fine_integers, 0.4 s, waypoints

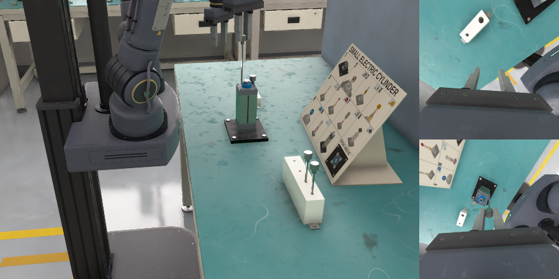R 368 -28 325, 0 0 -100, -86 -51 0, 18. L 340 273 224, 0 0 -100, -71 -71 0, 43. Base. Camera 136 -1270 680, 9 87 -48, 99 -11 -1
36769,-2752,32475,27223,-15605,18,1781,33999,27305,22377,-29023,12003,7,4309,0,0,0

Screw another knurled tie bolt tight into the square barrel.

36571,-1853,31498,27398,-15403,53,45,33986,27235,22399,-29025,12004,5,4309,-36,16,-5
